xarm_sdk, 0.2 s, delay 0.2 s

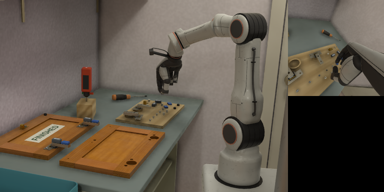R 372 -450 902, 3 7 -100, 29 -95 -6, 4, tips 24 48 154, 25 85 156, 9 62 106, -14 57 94, -31 55 84. Camera 274 1383 1391, 10 -96 -26, -99 -11 3
arm.set_servo_cartesian([372.1, -450.2, 902.5, -176.5, -2.6, 17.0])
arm.set_gripper_position(27)
arm.move_thumb(24.4, 47.7, 154.4)
arm.move_index(25.4, 85.0, 156.0)
arm.move_middle(8.9, 61.6, 106.0)
arm.move_ring(-14.0, 57.2, 94.0)
arm.move_little(-30.5, 55.5, 84.4)

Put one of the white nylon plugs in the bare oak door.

arm.set_servo_cartesian([340.1, -447.0, 860.0, -170.0, -1.1, -9.1])
arm.set_gripper_position(25)
arm.move_thumb(24.3, 48.0, 154.1)
arm.move_index(25.2, 85.3, 156.1)
arm.move_middle(8.8, 61.6, 106.1)
arm.move_ring(-14.2, 57.5, 93.9)
arm.move_little(-29.3, 55.5, 84.6)
